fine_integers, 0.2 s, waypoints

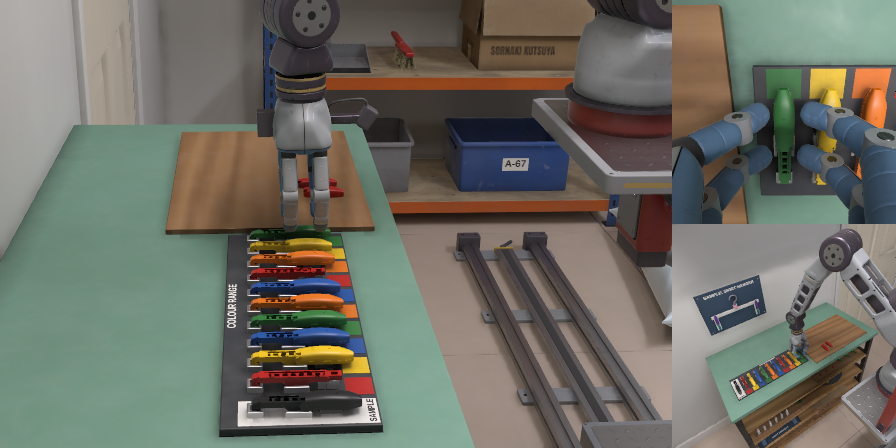R 731 169 46, -3 0 -100, -2 100 0, 22, tips 19 -18 147, 18 20 147, -18 18 146, -18 -18 147. Base. Camera 798 1325 511, -8 -92 -38, -100 8 2
73102,16866,4555,280,-31105,6,2213,1857,-1779,14680,1842,2034,14692,-1842,1789,14650,-1842,-1786,14667,0,0,0

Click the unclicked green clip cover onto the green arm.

73100,16866,4755,292,-31096,14,2168,1857,-1856,14680,1842,1968,14674,-1842,1803,14647,-1842,-1798,14663,3,8,3
